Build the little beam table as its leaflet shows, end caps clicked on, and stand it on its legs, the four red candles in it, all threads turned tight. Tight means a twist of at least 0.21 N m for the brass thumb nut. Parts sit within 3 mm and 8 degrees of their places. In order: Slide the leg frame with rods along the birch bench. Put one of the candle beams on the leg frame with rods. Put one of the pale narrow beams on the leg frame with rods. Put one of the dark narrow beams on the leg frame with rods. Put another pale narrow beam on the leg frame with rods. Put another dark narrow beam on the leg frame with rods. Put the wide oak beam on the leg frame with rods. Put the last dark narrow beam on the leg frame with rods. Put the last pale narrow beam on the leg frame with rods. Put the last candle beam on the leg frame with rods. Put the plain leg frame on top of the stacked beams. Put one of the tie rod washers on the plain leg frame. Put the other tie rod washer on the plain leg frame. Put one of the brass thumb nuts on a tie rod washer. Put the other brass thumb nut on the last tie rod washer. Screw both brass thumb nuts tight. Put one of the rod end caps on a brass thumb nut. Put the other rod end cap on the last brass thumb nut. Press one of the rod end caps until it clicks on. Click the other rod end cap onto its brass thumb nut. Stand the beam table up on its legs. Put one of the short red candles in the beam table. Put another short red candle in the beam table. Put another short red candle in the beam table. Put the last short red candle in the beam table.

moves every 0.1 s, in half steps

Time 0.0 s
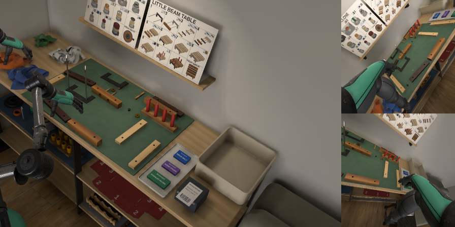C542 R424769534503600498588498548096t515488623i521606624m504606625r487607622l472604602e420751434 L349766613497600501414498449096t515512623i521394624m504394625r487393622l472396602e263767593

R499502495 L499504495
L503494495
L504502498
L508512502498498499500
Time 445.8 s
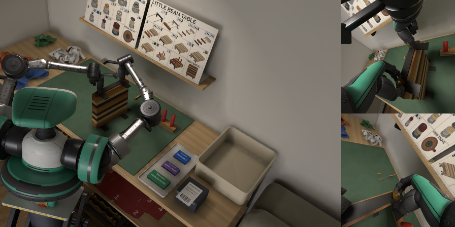C542 R477790630500600500497500600019t516531624i524566625m507564624r490541558l478541553e516755531 L450790603500600500505500400019t516471624i523436625m506437624r490460564l479461558e368733557

Rt503525491i497486496m499490496r500501498l500501499 Li497521492r500500497l501499497
Rt503526490 Lt504464484m499517492r500500497
Rt503525491r500501498l500501499 Lt503466485i498519493m499516493r500500497l500500498
Rt503528489i498484495m500488496l500500499 Lt502469487i498518494m500514494r500500497l500500498
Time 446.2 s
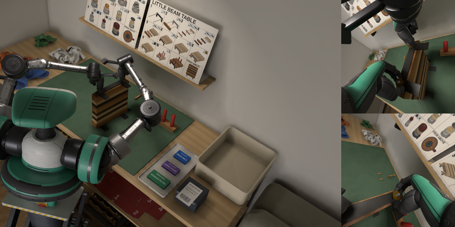C542 R477790630500600500496500600020t515531624i523566625m506564624r490542556l478542552e516755531 L450790603500600500505500400019t516471624i524437625m505438624r490460560l479460555e368733557

Rt504530487i498483494m500487495 L499500502500506500500t502471489i498516494m501512495l500500498
Rt504531486i498482493m500487494 L499500502500532500500t501474490i498514495m501511495r500499497l500499498
Rt504531487i498482494 L500500500500560500500t500478493i498512496m500509496l500499498e446510512
Rt504530487i497483494 L500500500500576500500t499482494i498510496m500507497l500499498
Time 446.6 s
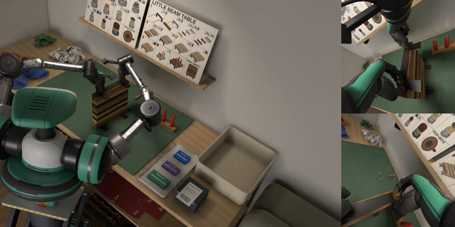C542 R477790630500600500497500600019t516531624i524566625m506563624r490542556l478542551e516755531 L450790603499600500479500402019t516471624i524436625m506439624r490459557l478459552e363734559

Rt503527489i497485495m500490496r499501500 L502500501500576500500t499480494i498512497r500499499
Rt504530487i497483494m500489495 L503500499498552499500i498513496l500499499
Rt504529488 L503500499t500477492i498515495m500507497r500499499
Ri498484495 Lt500476492r499499499
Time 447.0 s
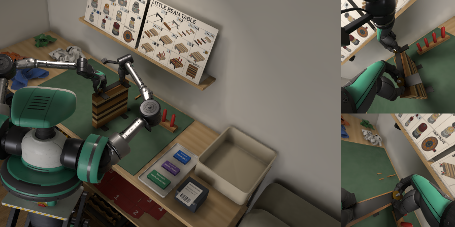C542 R477790630500600500497500600019t515531624i524566625m506563624r489543556l478542551e516755531 L450790603500600500451500413019t516471624i524435625m506440624r490458556l478458551e354738562

Lt500477492r499499499
L503500499500500500500t500477492m500506498r499499499
Lt500478493i498514496
Lt500489497i499507498m500503499
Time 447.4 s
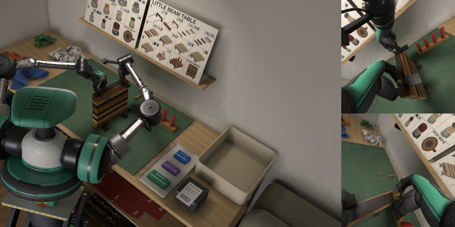C542 R477790630500600500497500600019t515531624i524566625m506564624r489543556l478542551e516755531 L450790603500600500451500413019t515471624i523436625m506440624r489457556l478458551e354738562

Lt501500500i500499500m500500499
Lt500501500m500499500
Lt500501500i500498500m500498500
Lt500501500i500498500m500498500
Lt500503500i500496500m500497500
Lt500506500i500493500m500491500r500502504l500501501
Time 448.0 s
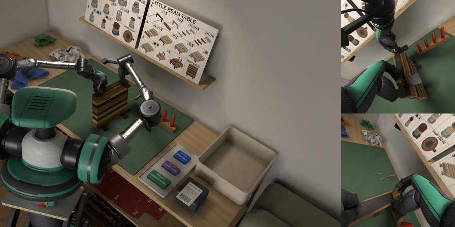C542 R477790630500600500496500600019t515531624i524566625m506564624r489543556l478542551e516755531 L450790603500600500451500413026t515475624i524432625m506436624r489457556l478458551e355738562

Lt500505500i500492500r500501504l501502505
Lt500502500i500493500m500494501r501502507l500502504
Ll501502506
Lr500500504
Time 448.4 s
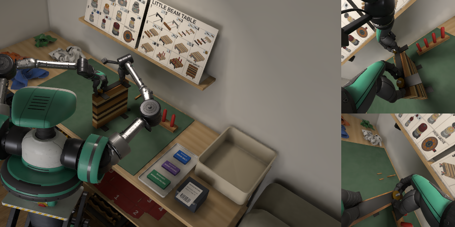C542 R477790630500600500496500600019t515531624i524566625m506564624r489543556l478542551e516755531 L450790603500600500451500413037t515479624i524425625m506428625r490460563l478461557e355738562

Lr500499503l501500504
Li500501500r500500502l500500502
Li500503500r500500502
hold
Lr500500501
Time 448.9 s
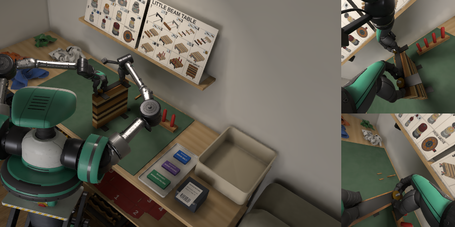C542 R477790630500600500496500600019t516531624i524566625m506564624r489543556l478542551e516755531 L450790603500600500451500413036t515478624i524427625m506428625r490459566l478461559e355738562

Lm500499500
L498500499
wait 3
Rt503520493i498488496m500492497
Rt501506498i499497499m500498499 L500502500m500501500
Rt500499500i500501500m500501500
Rt500499500i500501500m500501500
Rt500498500i500502500m500501500
Rt500498500i500502500m500502500
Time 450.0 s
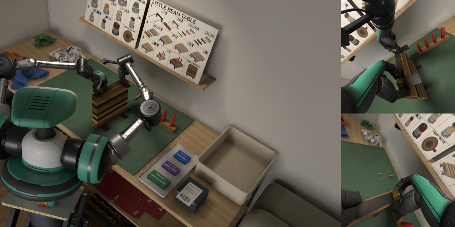C542 R477790630500600500496500600024t516528624i524568625m506566624r489543556l478542551e516755531 L450790603500600500451500413036t515478624i524427625m506428625r490460566l478461559e354738562

Rt500493500i500505500m500506500r500499502l500500501
Rt499492500i500504500m500507500r500498503l501498503 Li500501501
Rt499492501i500502500m500504501r500498507l500499504
Rr500500505l501499504
